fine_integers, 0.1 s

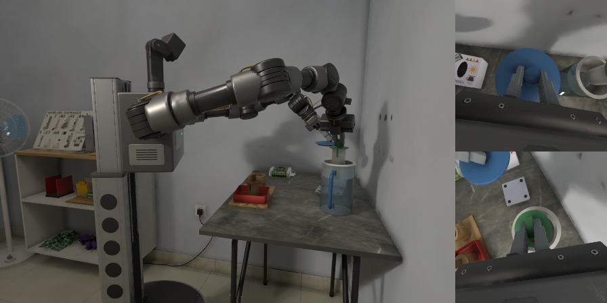R 743 -82 269, 35 48 -81, 81 -59 0, 11. L 783 109 263, 61 -31 -73, -45 -89 0, 26. Base. Camera 271 -1138 412, 5 99 -16, 100 -5 0
74324,-8192,26895,-24449,-12477,-7976,1134,78282,10922,26335,26997,-6463,10599,2614,0,0,0

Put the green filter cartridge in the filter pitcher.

74346,-8290,24880,-24459,-12460,-8015,44,78264,10930,26362,26998,-6451,10599,0,-1,0,0
